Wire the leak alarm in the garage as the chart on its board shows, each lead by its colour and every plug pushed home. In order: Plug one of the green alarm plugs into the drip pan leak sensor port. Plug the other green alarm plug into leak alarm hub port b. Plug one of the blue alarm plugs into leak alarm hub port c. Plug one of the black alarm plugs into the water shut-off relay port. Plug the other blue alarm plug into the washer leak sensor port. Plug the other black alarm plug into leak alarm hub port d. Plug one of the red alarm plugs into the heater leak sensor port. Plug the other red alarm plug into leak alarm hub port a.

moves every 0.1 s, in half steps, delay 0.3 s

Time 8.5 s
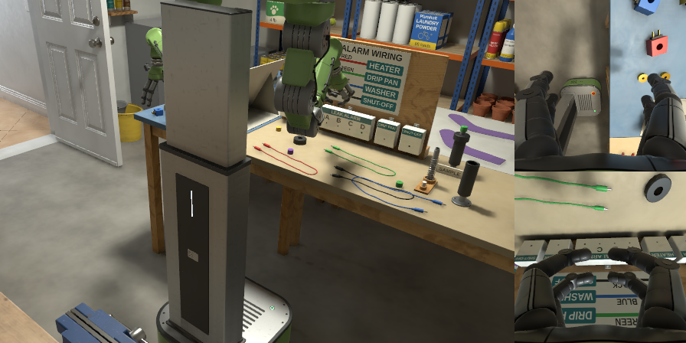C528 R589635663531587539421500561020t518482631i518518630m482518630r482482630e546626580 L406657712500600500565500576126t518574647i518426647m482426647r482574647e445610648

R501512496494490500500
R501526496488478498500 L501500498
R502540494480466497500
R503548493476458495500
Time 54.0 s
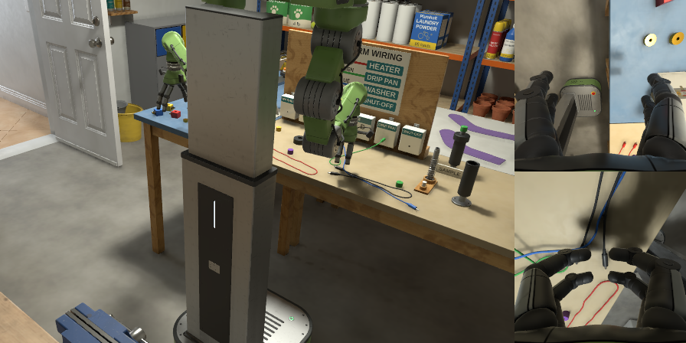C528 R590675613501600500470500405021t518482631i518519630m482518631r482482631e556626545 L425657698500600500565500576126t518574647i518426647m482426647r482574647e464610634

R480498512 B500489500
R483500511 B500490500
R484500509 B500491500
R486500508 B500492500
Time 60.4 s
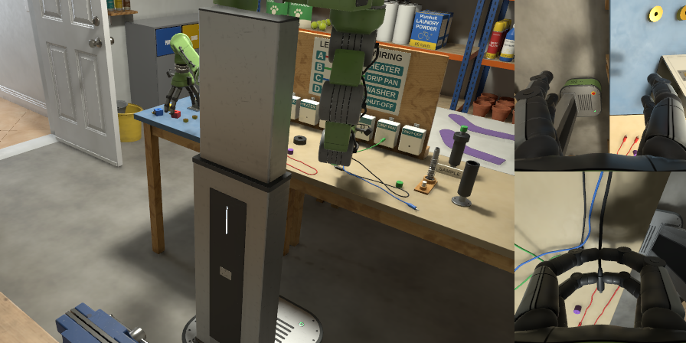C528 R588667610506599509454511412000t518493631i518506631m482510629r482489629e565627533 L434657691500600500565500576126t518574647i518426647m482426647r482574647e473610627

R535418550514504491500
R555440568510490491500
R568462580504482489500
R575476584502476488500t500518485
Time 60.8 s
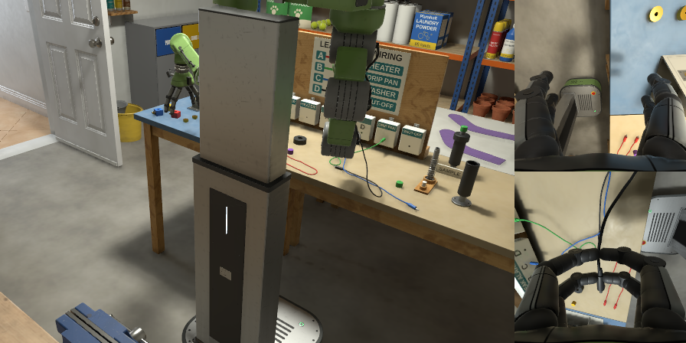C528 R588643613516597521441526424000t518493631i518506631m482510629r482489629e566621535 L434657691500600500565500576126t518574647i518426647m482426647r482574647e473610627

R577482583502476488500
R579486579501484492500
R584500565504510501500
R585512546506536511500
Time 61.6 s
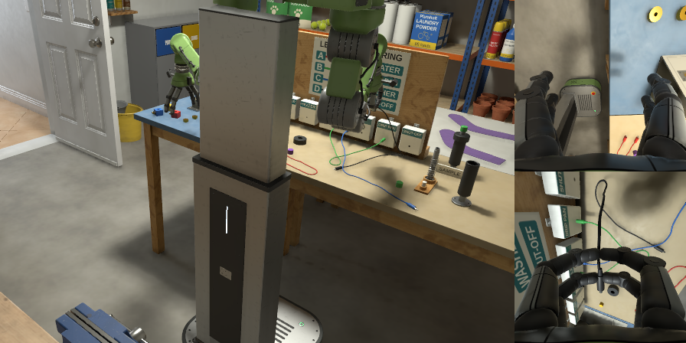C528 R619633645520594526447533422000t518493631i518506631m482510629r482489629e579615569 L434657691500600500565500576126t518574647i518426647m482426647r482574647e473610627

R537528482501566520500
R535528481501568520500
R538532480500568517500
R538536480498566516500
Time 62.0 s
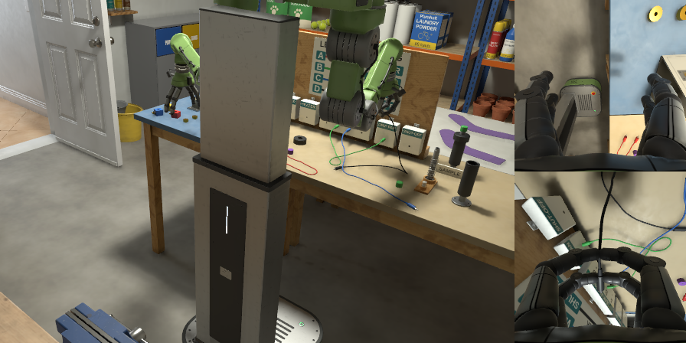C528 R630640644515597520412523457000t518493631i518506631m482510629r482489629e586616573 L434657691500600500565500576126t518574647i518426647m482426647r482574647e473610627

R539542481496568516500
R542548484494568515500
R546564486492564514500
R547578490493558512500
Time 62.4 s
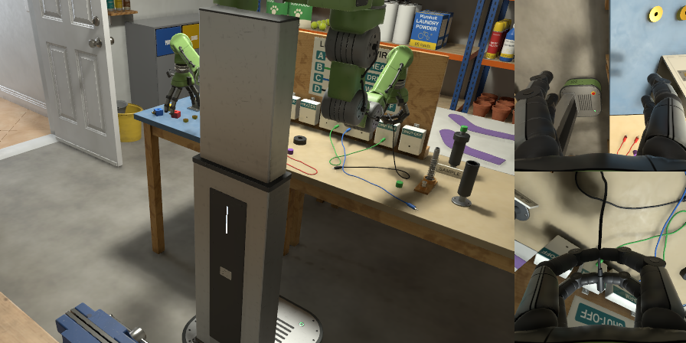C528 R638647641510599513401509506000t518493631i518506631m482510629r482489629e591617575 L434657691500600500565500576126t518574647i518426647m482426647r482574647e473610627

R543580495493540508500
R534572500494520504500
R524560505497508503500
R516546504499502502500
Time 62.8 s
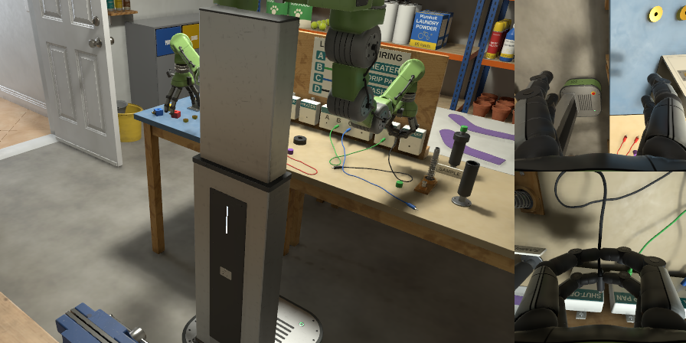C528 R648661638503600504414500551000t518493631i518506631m482510629r482489629e598619578 L434657691500600500565500576126t518574647i518426647m482426647r482574647e473610627

R510530502
R506518500500498500500
R503508499
hold
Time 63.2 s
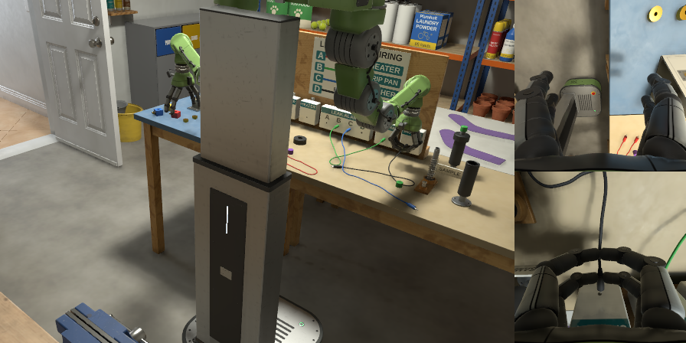C528 R654674639500600500420500560000t518493631i518506631m482510629r482489629e602619581 L434657691500600500565500576126t518574647i518426647m482426647r482574647e473610627

hold
hold
hold
R500498500
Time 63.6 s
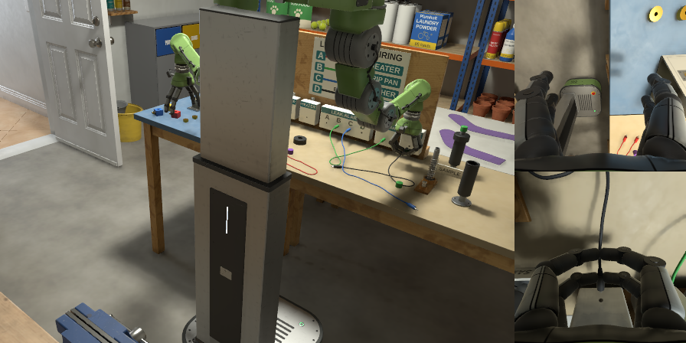C528 R654677639499600499420500559000t518493631i518506631m482510629r482489629e603619582 L434657691500600500565500576126t518574647i518426647m482426647r482574647e473610627

R503498503501500498500
R505496504
R506496507
R506496507
R506498507
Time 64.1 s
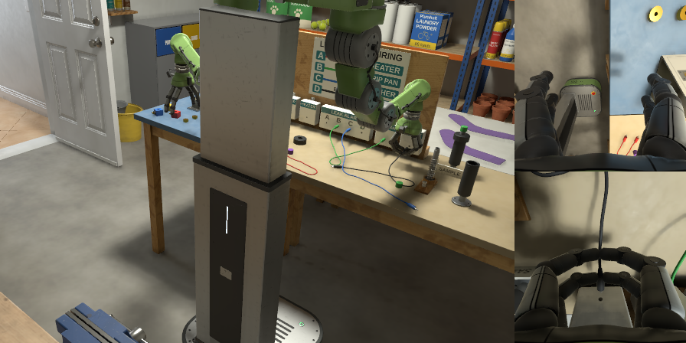C528 R655677640500600500419500559000t518493631i518506631m482510629r482489629e603618582 L434657691500600500565500576126t518574647i518426647m482426647r482574647e473610627

R507498505
R507498505
R505498504
R504496506
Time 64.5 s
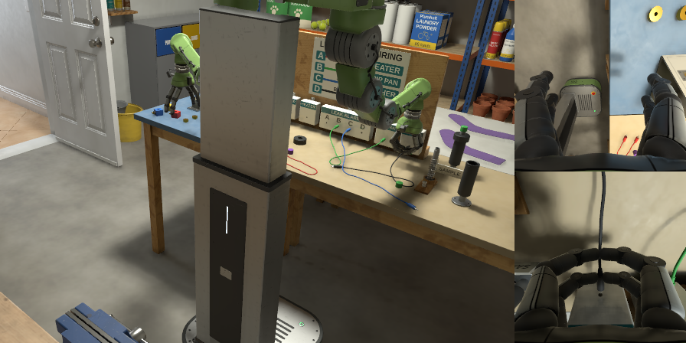C528 R656677642500600500420500559000t518493631i518506631m482510629r482489629e604617584 L434657691500600500565500576126t518574647i518426647m482426647r482574647e473610627

R506494507503500499500
R509494510
R510494512
R512494513
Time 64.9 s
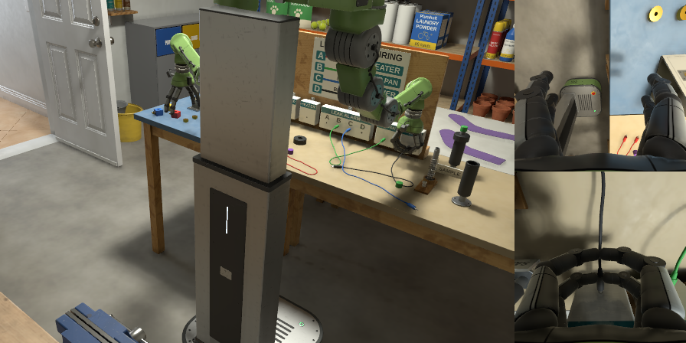C528 R657677643500600500420500559000t518493631i518506631m482510629r482489629e606616585 L434657691500600500565500576126t518574647i518426647m482426647r482574647e473610627

R513494516
R513496516
R510494512
hold
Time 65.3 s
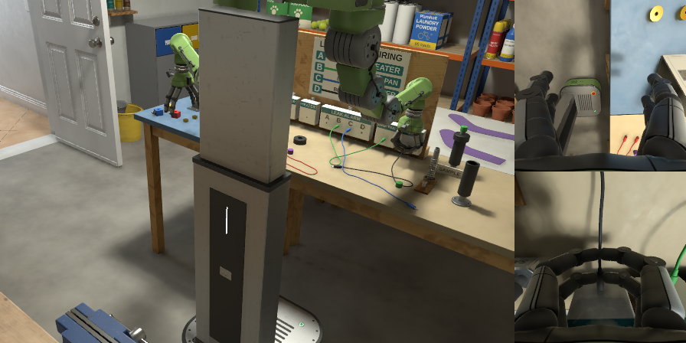C528 R658677644500600500420500560000t518493631i518506631m482510629r482489629e607614586 L434657691500600500565500576126t518574647i518426647m482426647r482574647e473610627

R509494510
R506496507
R504496501
R501496498
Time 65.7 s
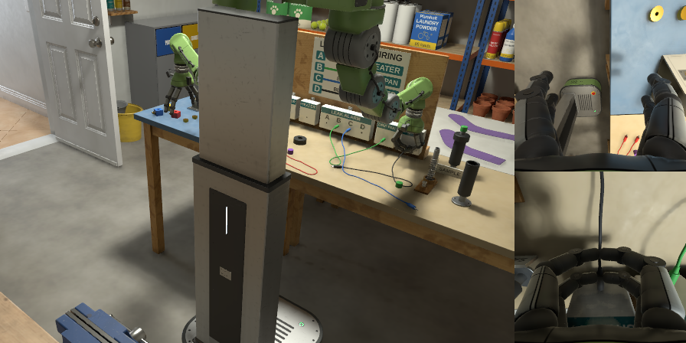C528 R658677645500600500420500560000t518493631i518506631m482510629r482489629e607613587 L433657691500600500565500576126t518574647i518426647m482426647r482574647e473610627

R499496497
hold
hold
R499498497
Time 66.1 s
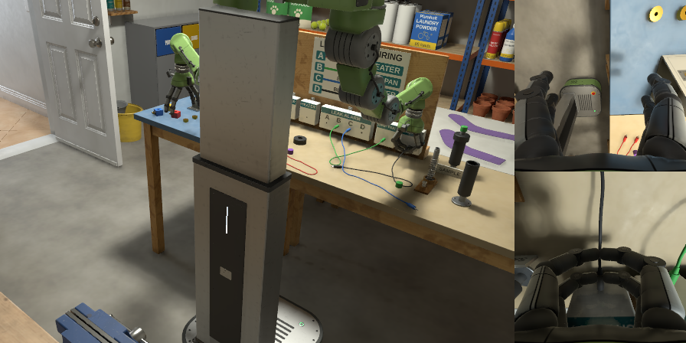C528 R658677644501600501420500559000t518493631i518506631m482510629r482489629e607615586 L434657691500600500565500576126t518574647i518426647m482426647r482574647e473610627

hold
hold
hold
hold
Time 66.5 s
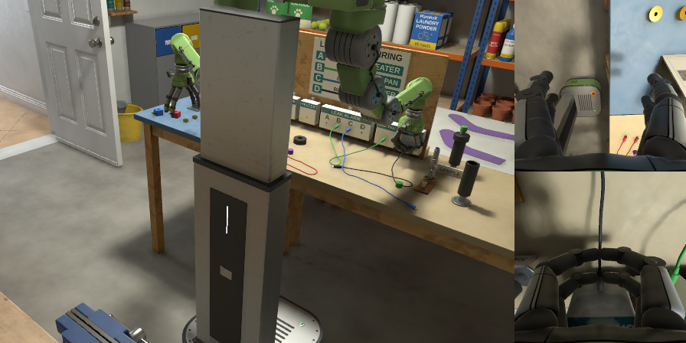C528 R658677644501600501420500559000t518493631i518506631m482510629r482489629e606615586 L434657691500600500565500576126t518574647i518426647m482426647r482574647e473610627

R499498497497500501500t500513489i500480484m500481487r500520487
R499496497t500502495i500495494m500494496r500507495
R499494497t500491499i500509499m500505500r500495500
R498486495t500489500i500512500m500508501r500493501
R495476492t500489501i500513501m500509501r500492501
R486472480t500495500i500506501m500505501r500495501
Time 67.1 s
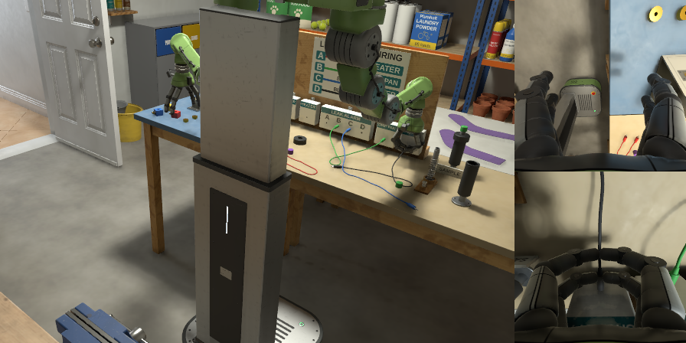C528 R658676644500600499420500560000t518492630i518507630m482511629r482489630e607614587 L434657691500600500565500576126t518574647i518426647m482426647r482574647e473610627

R479468466t500499500r500499501
R467464451
R458462441r500501500
R458472441m500499500
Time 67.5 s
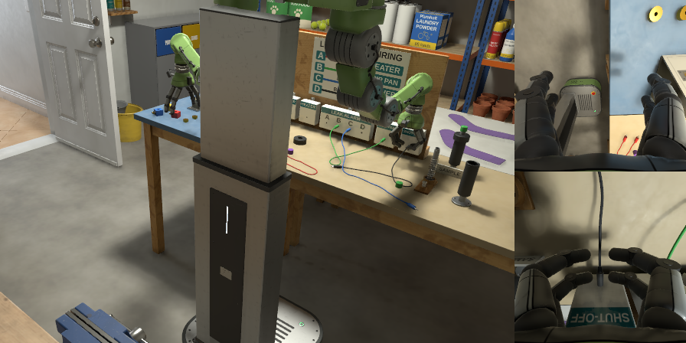C528 R656672642500600500420500559022t518481630i518519630m482519630r482481630e605615585 L434657691500600500565500576126t518574647i518426647m482426647r482574647e473610627

R464484450
R474494462
R482498474
R491500486
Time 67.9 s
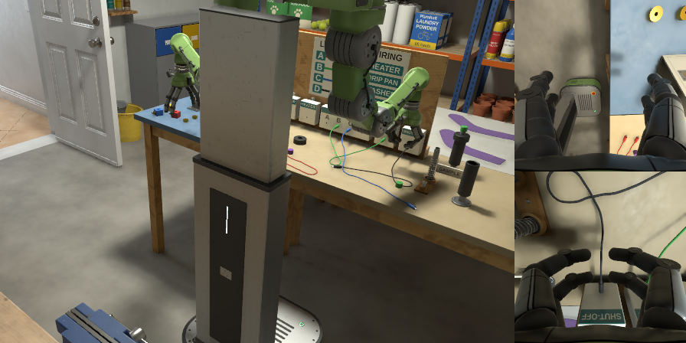C528 R648665630501600500420500559021t518481631i518518630m482518630r482482631e598621576 L434657691500600500565500576126t518574647i518426647m482426647r482574647e473610627

R497500492499500502500
hold
R501500498
hold
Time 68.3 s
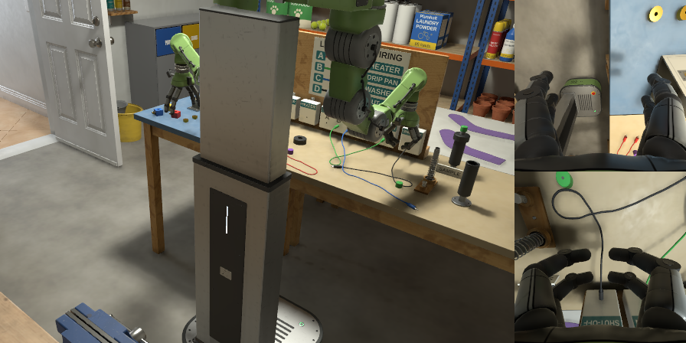C528 R644664626500600500420500559021t518481631i518518630m482518630r482482631e594623571 L434657691500600500565500576126t518574647i518426647m482426647r482574647e473610627

hold
B500505500
B500513501
B500521501
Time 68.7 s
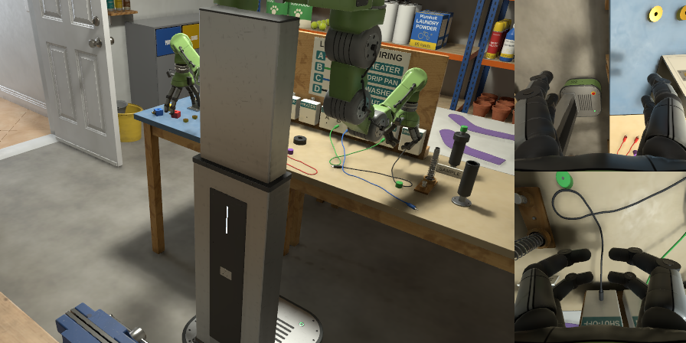C528 R644664626500600500420500559021t518481631i518518630m482518630r482482631e594622571 L434657691500600500565500576126t518574647i518426647m482426647r482574647e473610627

B500530501
B500538501
B499544501
B499549501
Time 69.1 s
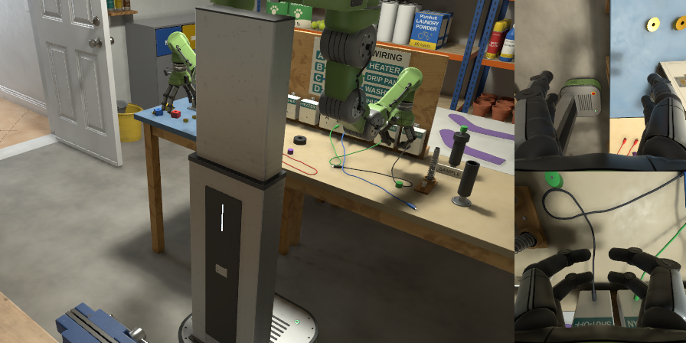C528 R640665629499600500420499559021t518481631i518518630m482518630r482482631e590622575 L429657695499600500565500576126t518574647i518426647m482426647r482574647e469610630

B500553501
B500556501
B499558502
B499558502
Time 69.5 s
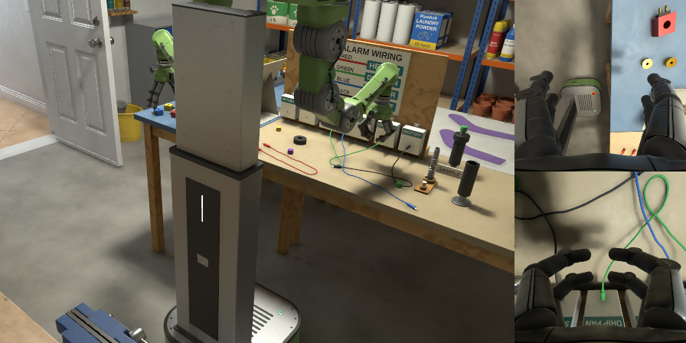C528 R622664643500600500419500559021t518481631i518518630m482518630r482482631e574622586 L411657707500600500565500576126t518574647i518426647m482426647r482574647e453610641

B499557502
B499554501
B499550501
B500545501
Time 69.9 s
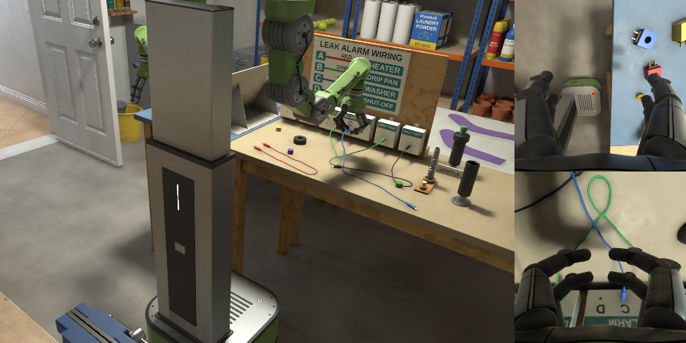C528 R600664659500600500419500559021t518481631i518518630m482518630r482482631e553622602 L389657722500600500564500576126t518574647i518426647m482426647r482574647e432610656

B500539501
B500531501
B500523501
B500515500
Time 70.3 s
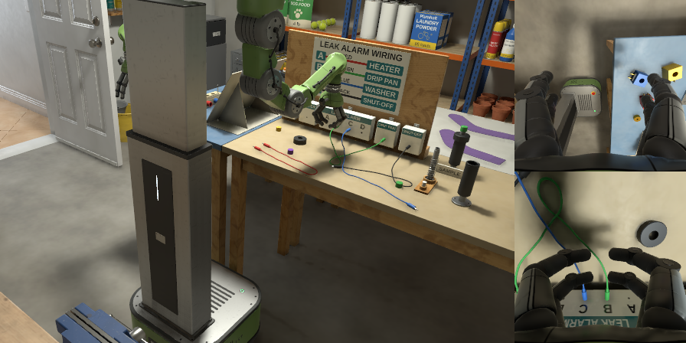C528 R582664672500600500419500558021t518481631i518518630m482518630r482482631e535622615 L371658735500600500564500577126t518574647i518426647m482426647r482574647e413610669

hold
hold
hold
hold
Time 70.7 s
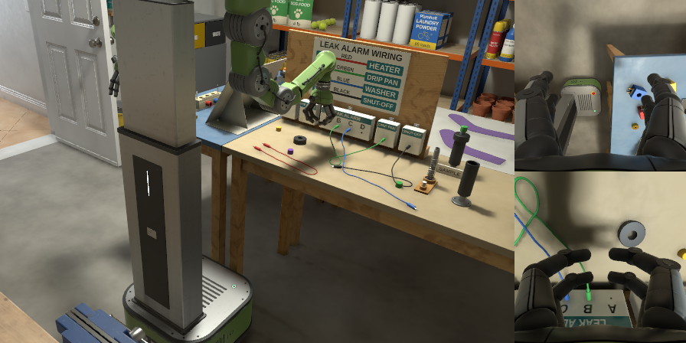C528 R575664678500600499419500558021t518481631i518518630m482518630r482482631e526622622 L363658740500600500564500577126t518574647i518426647m482426647r482574647e404610675

hold
hold
hold
hold
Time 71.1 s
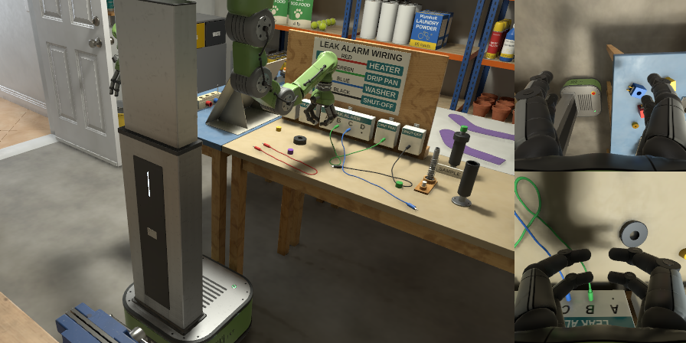C528 R576664677500600500419500558021t518481631i518518630m482518630r482482631e526622622 L364657739500600500564500577126t518574647i518426647m482426647r482574647e404610676

hold
hold
R510500478500510500500
R520500458502520501500
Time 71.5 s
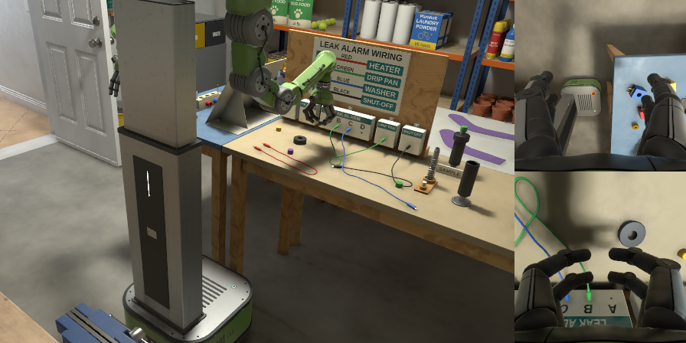C528 R575664678500600500419500558021t518481631i518518630m482518630r482482631e526622622 L363658740500600500564500577126t518574647i518426647m482426647r482574647e404610676

R532502439502530501500
R539502425500538500500
R546504413500544500500
R551504406500548500500
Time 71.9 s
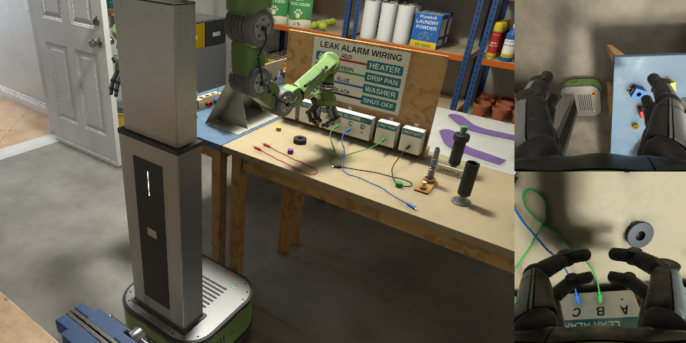C528 R578664672500600500425499566021t518481631i518518630m482518630r482482631e526623620 L364657740500600500564500577126t518574647i518426647m482426647r482574647e404610676

R552506402498550499500
R552504402498550499500
R552504402498550499500
R552504402498550499500
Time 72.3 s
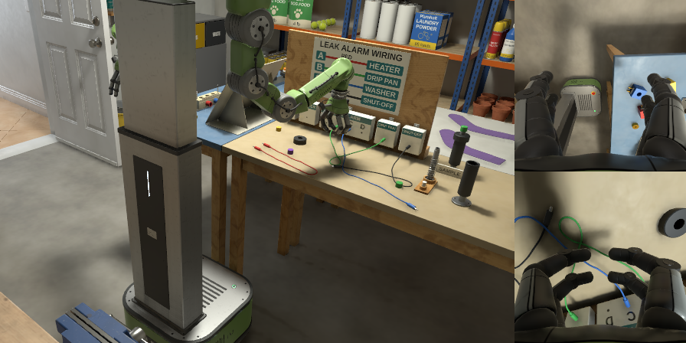C528 R589665653500600501451499587021t518481631i518518630m482518630r482482631e527625612 L364657740500600500564500577126t518574647i518426647m482426647r482574647e404610676

R552504402498548499500
R552504402500548500500
R552502402500550500500
R551502402498550499500
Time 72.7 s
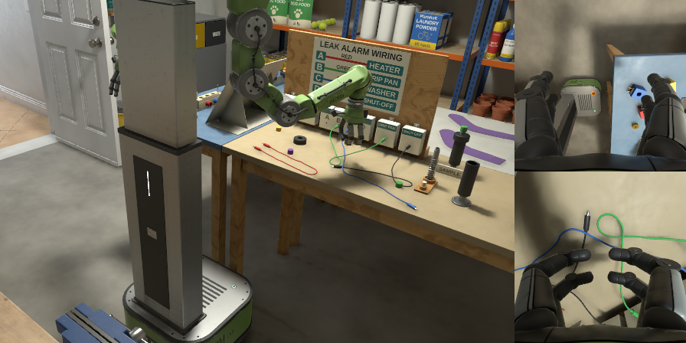C528 R600667632500600501487499599021t518481631i518518630m482518630r482482631e531626606 L364657740500600500564500577126t518574647i518426647m482426647r482574647e404610676

R550504403498550499500
R550504403498550499500
R552502402499550497500
R552504402499550497500
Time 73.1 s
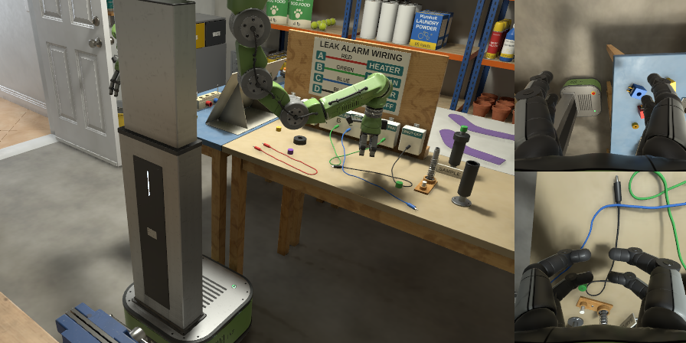C528 R612667611499600501524499597021t518481631i518518630m482518630r482482631e538626600 L364657740500600500564500577126t518574647i518426647m482426647r482574647e404610676

R552504402498550499500
R552504404498548499500
R549510405499546497500
R548518409499542497500
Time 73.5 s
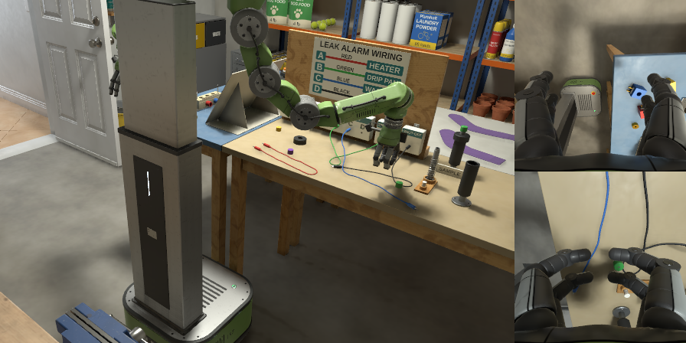C528 R623669590500600501559500581021t518481631i518518630m482518630r482482631e547623592 L364657740500600500564500577126t518574647i518426647m482426647r482574647e404610676

R539530425499532497500
R529536447499520497500
R517536468
R509528482
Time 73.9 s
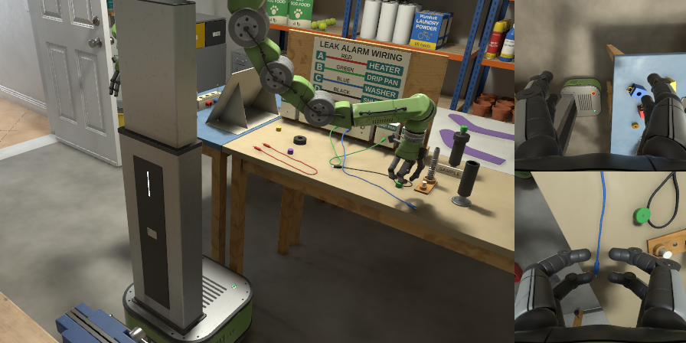C528 R634672570499600500582501557021t518481631i518518630m482518630r482482631e557616584 L364657740500600500564500577126t518574647i518426647m482426647r482574647e404610676

R502516494
R500502500
R497498501501500498500
hold
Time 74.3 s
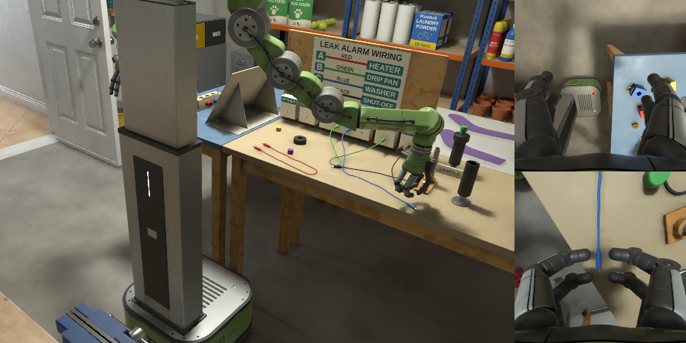C528 R638679563499600500585501552021t518481631i518518630m482518630r482482631e563611579 L364657740500600500564500577126t518574647i518426647m482426647r482574647e404610676

R498502499
R496512500500502500500
R493524502
R493534502500502500500
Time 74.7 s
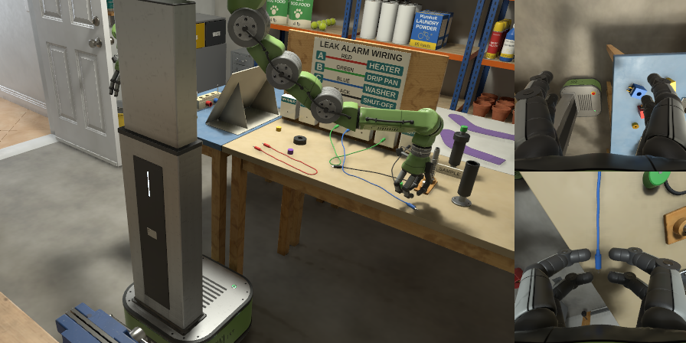C528 R638680563500600500585500552021t518481631i518518630m482518630r482482631e562611579 L364657740500600500564500577126t518574647i518426647m482426647r482574647e404610676

R494538500
R496532499
R498520499
R498512499
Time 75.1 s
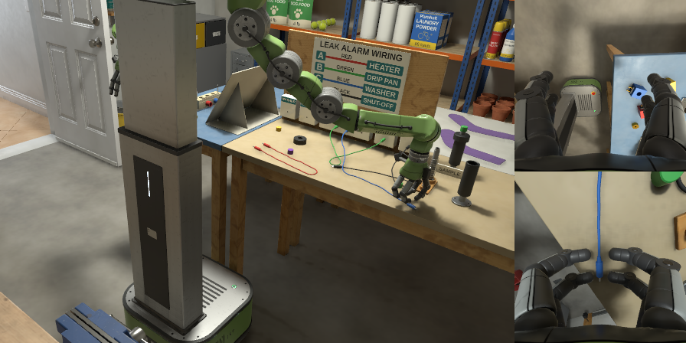C528 R637686564500600500586500551021t518481631i518518630m482518630r482482631e562612579 L364657740500600500564500577126t518574647i518426647m482426647r482574647e404610676

R498506499
hold
hold
hold
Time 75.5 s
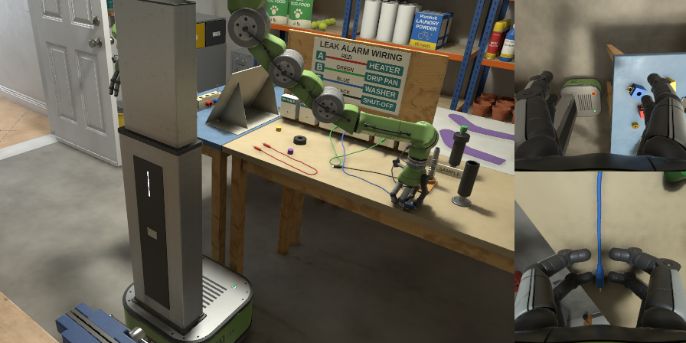C528 R637690564500600500586500551021t518482630i518518630m482518630r482482630e563611579 L364657740500600500564500577126t518574647i518426647m482426647r482574647e404610676

R498502499t500505500i500495500m500496500r500505500
hold
Rm500496500
Rt500503500i500496500m500496500r500504500
Ri500496501m500496501r500504501
Rt500503501i500496501m500500501r500500501
